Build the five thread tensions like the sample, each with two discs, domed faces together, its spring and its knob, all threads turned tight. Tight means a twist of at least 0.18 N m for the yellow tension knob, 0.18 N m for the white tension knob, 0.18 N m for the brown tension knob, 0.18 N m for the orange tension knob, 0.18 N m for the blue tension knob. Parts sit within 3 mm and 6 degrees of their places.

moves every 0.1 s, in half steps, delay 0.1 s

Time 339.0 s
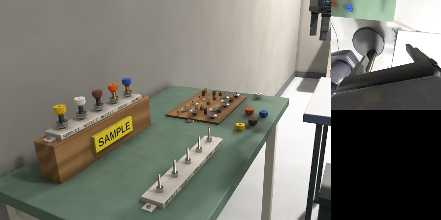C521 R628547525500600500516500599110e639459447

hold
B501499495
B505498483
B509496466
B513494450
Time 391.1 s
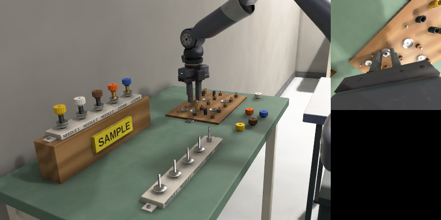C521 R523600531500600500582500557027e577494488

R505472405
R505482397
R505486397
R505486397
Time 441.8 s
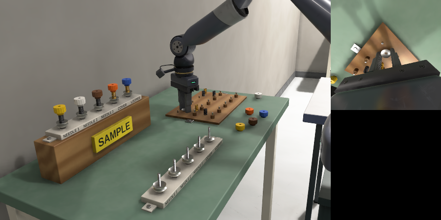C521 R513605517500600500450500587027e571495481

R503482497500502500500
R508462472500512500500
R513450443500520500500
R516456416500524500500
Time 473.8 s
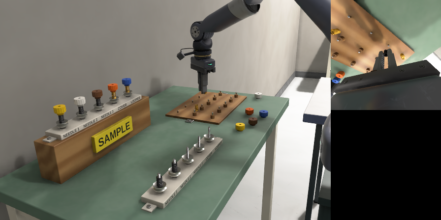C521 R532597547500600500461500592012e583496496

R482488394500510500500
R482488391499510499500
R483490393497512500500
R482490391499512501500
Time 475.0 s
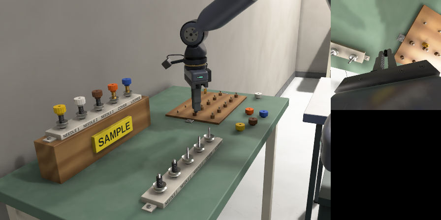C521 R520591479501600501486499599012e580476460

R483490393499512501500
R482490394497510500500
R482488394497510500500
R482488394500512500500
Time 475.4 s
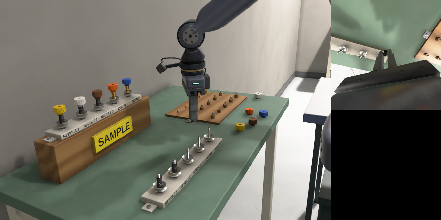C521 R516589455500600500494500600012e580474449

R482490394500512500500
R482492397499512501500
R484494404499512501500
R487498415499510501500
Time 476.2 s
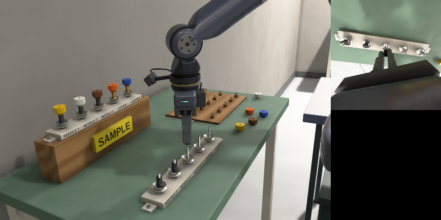C521 R510588421501600500509500600012e576477432

hold
hold
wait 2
R503498503
hold
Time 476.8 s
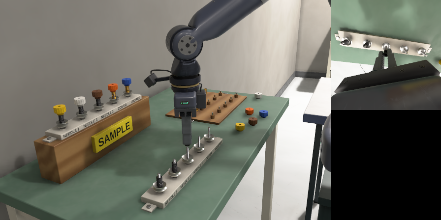C521 R510589421501600500509500600012e575478432

hold
hold
R501502501
R503506503
R503508503
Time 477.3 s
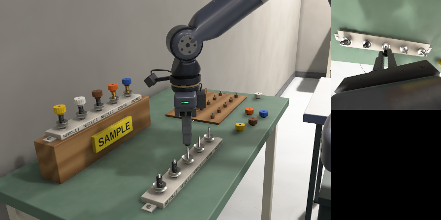C521 R510589421501600500509500600012e575478432

R501510501
hold
hold
hold
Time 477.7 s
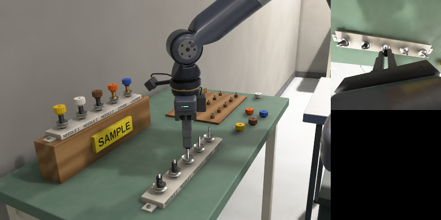C521 R510591421501600500509500600012e574479432

R503520500
R503540500
R501534501
R501516501
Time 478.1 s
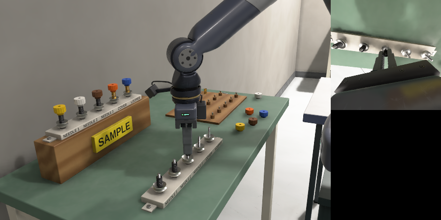C521 R510596421501600500509500600012e572480432

hold
R501500501499500501510
hold
hold
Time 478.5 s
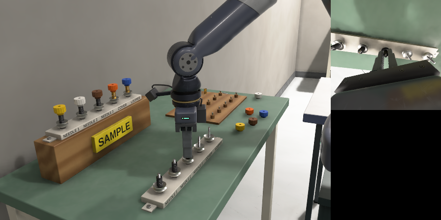C521 R510597421500600500509500600019e571481432

hold
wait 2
R503482500
R503462503
R506438514
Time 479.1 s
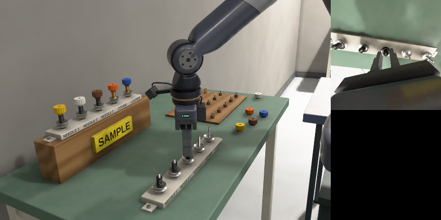C521 R510595421500600499509501600022e572481432

R509426531500502500500
R514440561
R519462590501502499500
R522486604
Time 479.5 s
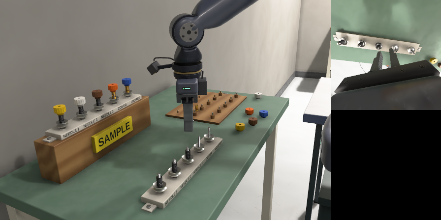C521 R512582431500600499510501599022e579474436

R522500607500502500500
R522508610
R524508611501502501500
R524510611
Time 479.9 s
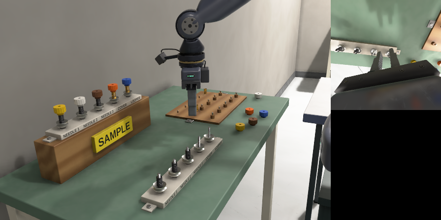C521 R516582454500600499511501599022e583472446

R524510608501502499500
R522510607
R521508606501502501500
R524508608501502501500
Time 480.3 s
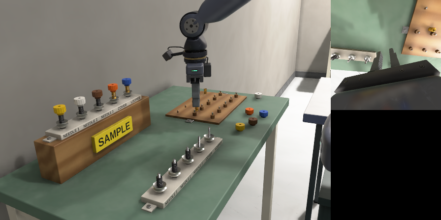C521 R520585477501600499513500599022e583473456

R524510608
R522510610501502499500
R522510607
R522510607501502501500
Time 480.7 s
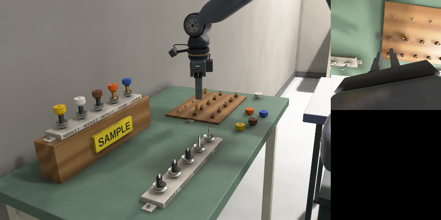C521 R525587501501600500514500599022e584476467

R522508607501502501500
R524508608
R524510606500502500500
R522510607
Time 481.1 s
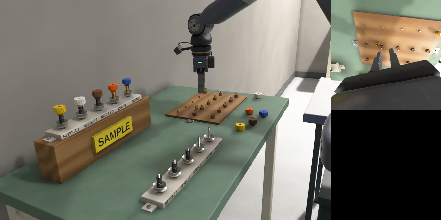C521 R529589524500600500515500599022e584481479

R522508607501502499500
R522508607
R522510604501502501500
R521514597501502501500
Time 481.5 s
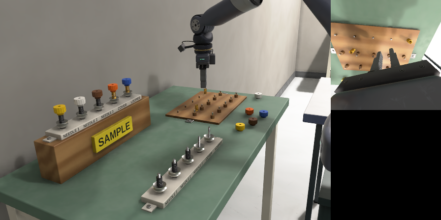C521 R534592548501600499516501599022e584490492

R517516583
R513516559501502499500
R509516534
R505510515
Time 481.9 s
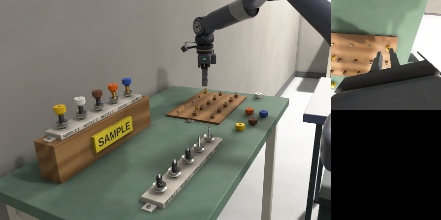C521 R537595564501600499518500598022e585501503

R502502504501500501500
R501498499
hold
R501502499
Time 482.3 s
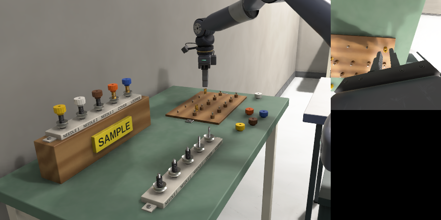C521 R537596565500600500518500598022e585503504

R501518499
R501532499
R501530499
R501516499
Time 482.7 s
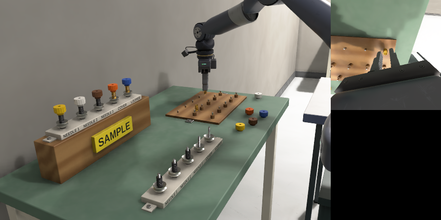C521 R537601565500600500518500598022e584505505

R501506499
hold
hold
R501498499500500500485
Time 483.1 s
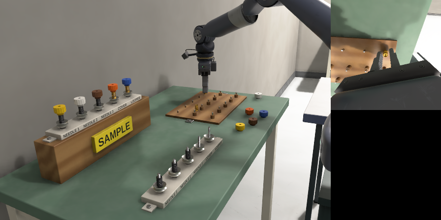C521 R537603565500600500518500598022e584506505

hold
hold
R501498499
hold
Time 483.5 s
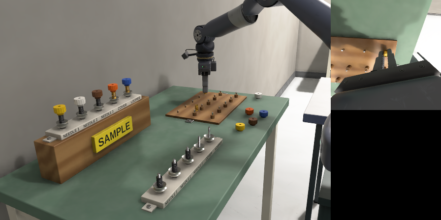C521 R537603565500600500518500598012e584506505

hold
hold
hold
R500498497
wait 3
R501482499
R501468493
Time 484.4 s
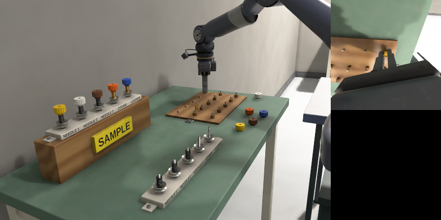C521 R537603564500600500518500598012e584506505

R498462465
R491468431
R486474404
R485482394
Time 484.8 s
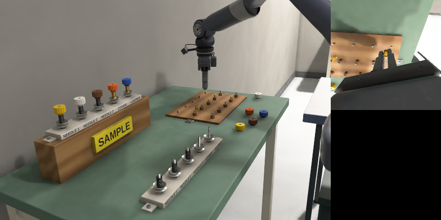C521 R536596557500600500518500598012e584498500

R485488389
R485490389
R485490389
R485490389
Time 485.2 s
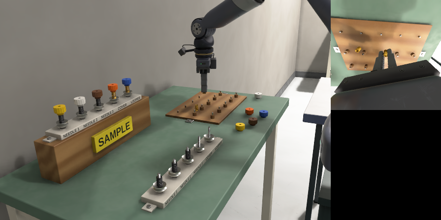C521 R532593534500600501518499598012e584486487

R485490389
R485490389
R485490389
R486490390
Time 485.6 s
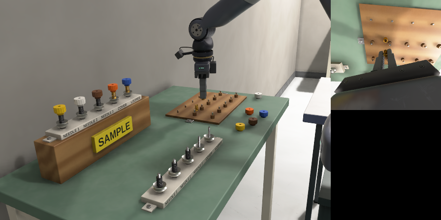C521 R529591510501600501518499598012e584479474

R485490391
R485490391499500501500
R485490391
R485490389
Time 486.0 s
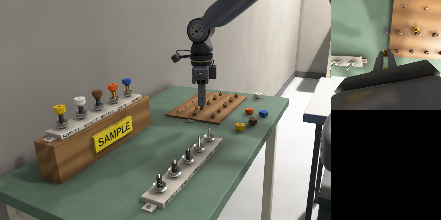C521 R525589486500600501518499598012e584474462

R486492390
R485490391
R485490391
R485492391
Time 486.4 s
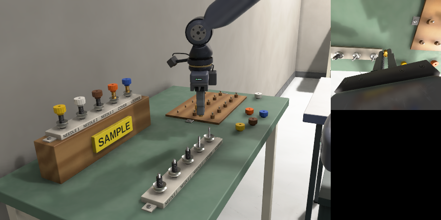C521 R522588462500600501518499598012e584472451

R486496398
R488500411
R493506438
R496510460
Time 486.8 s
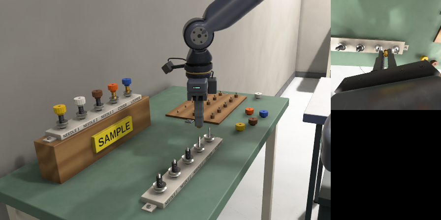C521 R519587441500600501518499598012e582472441

R500508483
hold
hold
hold
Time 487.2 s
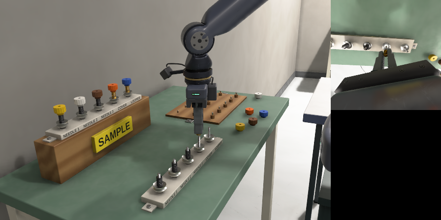C521 R518589435500600500518500598012e581473438

R501498501
hold
hold
R502498504
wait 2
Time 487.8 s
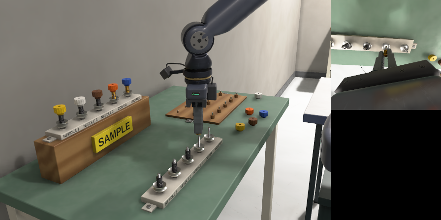C521 R518588436500600500518500598012e581473439

hold
R504502501
R506506500
R506510500
R503510500
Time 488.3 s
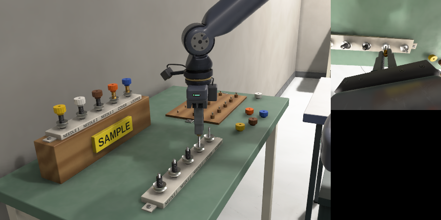C521 R518589435500600500518500598012e581473439

R501506501
hold
hold
R501520501
R501538501
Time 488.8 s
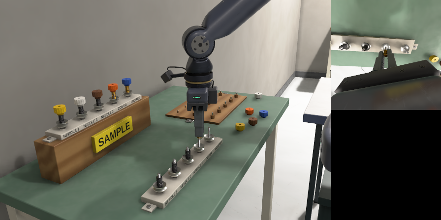C521 R518591436500600500518500598012e580474439

R501534501
R503516500
R503504500
R501500501500500500510
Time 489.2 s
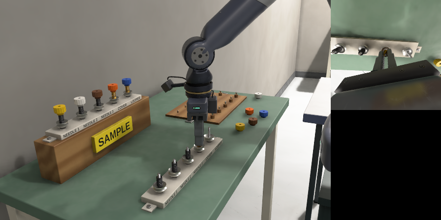C521 R518597436500600500518500598012e576477438

R501500501
hold
hold
hold
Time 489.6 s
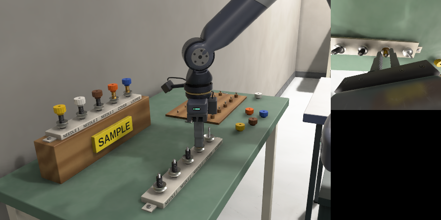C521 R518598435500600500518500598022e576477438

hold
R501480501
R503460503
R503440514499494501500
R505432530500488500500
R507442559500484500500
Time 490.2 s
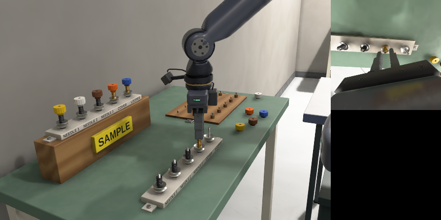C521 R518590436500600500516500599022e580474439

R509466586500484500500
R509492603500484500500
R509508603500484500500
R508516604500484500500
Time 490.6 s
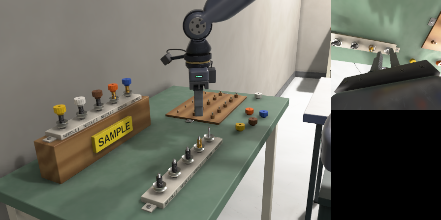C521 R519582453500600500504500600022e585470446

R508516604501486499500
R508516604501486499500
R509516603501486501500
R509516603501484501500
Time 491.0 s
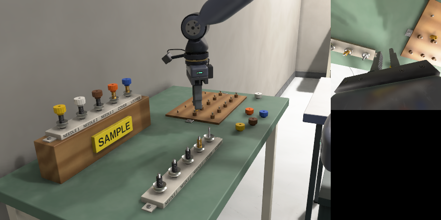C521 R521586475501600499493501600022e583473457

R509516603501484501500
R508518602501484499500
R509518600501484499500
R509520592501486501500
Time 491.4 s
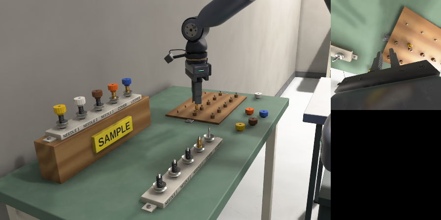C521 R522590498500600500481500598022e581478468

R509520578501486501500
R505520552500488500500
R504518531500492500500
R503510514
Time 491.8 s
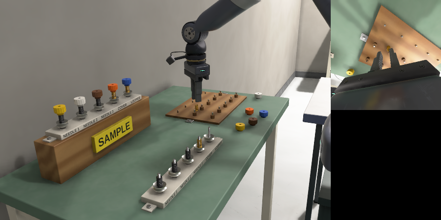C521 R523595514500600499471501596022e579484477

hold
hold
hold
hold
R501498496
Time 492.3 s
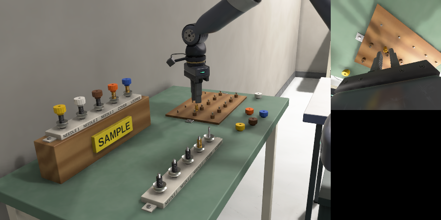C521 R524596516500600500469500595022e579485479

hold
hold
hold
R503518500
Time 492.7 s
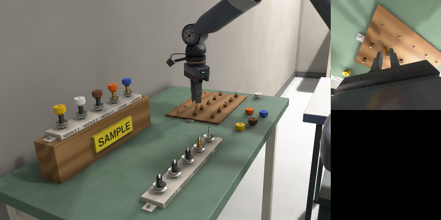C521 R524596516500600500470500595022e579485478

R503536500
R501532499
R501516499
hold
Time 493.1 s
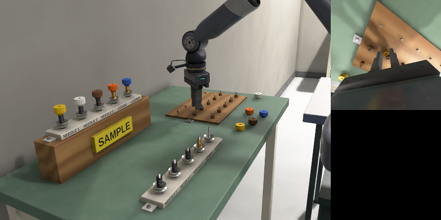C521 R524602516500600500470500595022e577487480

hold
R501498501500500500486
hold
hold
